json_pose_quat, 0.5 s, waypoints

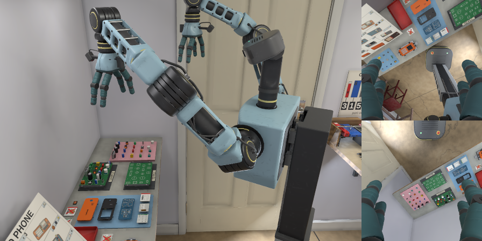R 395 -114 588, 0 0 -100, 0 100 0, 112, tips 19 -66 131, 19 66 131, -19 66 131, -19 -66 131. L 454 296 534, 0 0 -100, 0 -100 0, 112, tips 19 66 131, 19 -66 131, -19 -66 131, -19 66 131. Base. Camera -134 906 813, 45 -79 -41, -87 -49 0
{"right": {"position": [0.395, -0.114, 0.588], "rotation": [0.001, -0.001, -1.000, 0.000], "gripper": 0.112, "thumb": [0.019, -0.066, 0.131], "index": [0.019, 0.066, 0.131], "middle": [-0.019, 0.066, 0.131], "ring": [-0.019, -0.066, 0.131]}, "left": {"position": [0.454, 0.296, 0.534], "rotation": [0.001, 1.000, 0.000, 0.000], "gripper": 0.112, "thumb": [0.019, 0.066, 0.131], "index": [0.019, -0.066, 0.131], "middle": [-0.019, -0.066, 0.131], "ring": [-0.019, 0.066, 0.131]}, "base": [0.000, 0.000, 0.000]}

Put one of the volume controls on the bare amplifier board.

{"right": {"position": [0.396, -0.113, 0.588]}, "left": {"position": [0.455, 0.296, 0.534]}, "base": [0.122, -0.030, 0.255]}
